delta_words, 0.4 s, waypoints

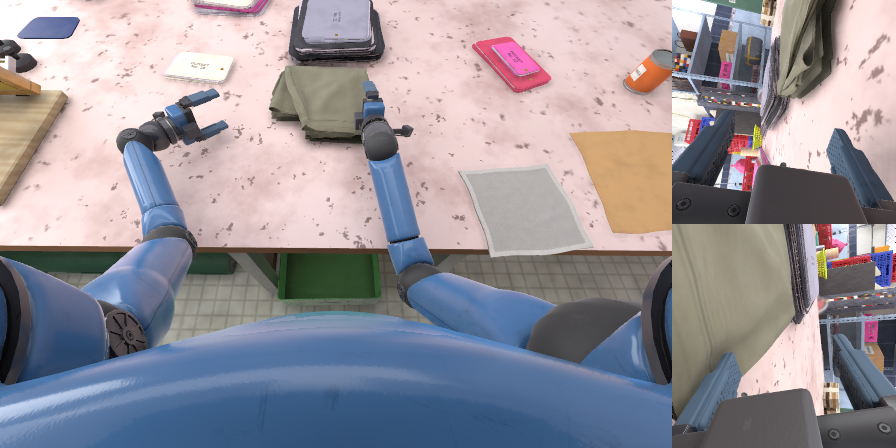R 87 553 646, -7 27 96, -2 -96 27, 90. L -330 556 621, 73 14 67, -10 99 -10, 90. Base. Head 0 64. Camera 645, 0 90 43, 100 0 0

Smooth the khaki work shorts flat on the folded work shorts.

R right 5 near 6 tipaway 0 open 1 L right 0 B500500500
